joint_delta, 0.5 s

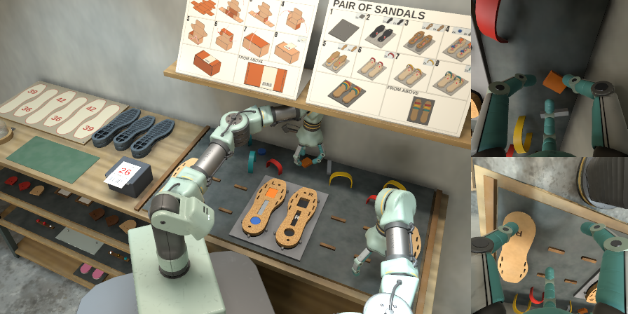R joints 99 9 -83 71 -127 123 73, 560 -11 85, 1 2 -100, -60 80 1, 110, tips 0 -63 147, 55 31 147, -55 32 146. L joints 103 49 -100 54 -125 118 49, 575 492 49, -3 4 -100, 10 99 4, 49, tips 0 33 146, 28 -16 146, -28 -16 146. Torso joints 183. Base. Camera 12 -572 1076, 20 73 -65, 96 -29 -2

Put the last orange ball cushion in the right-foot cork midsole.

Rt500499500i500500500m501500500 L483493514440524473436501t500500500i500500500m500500500 B500500500
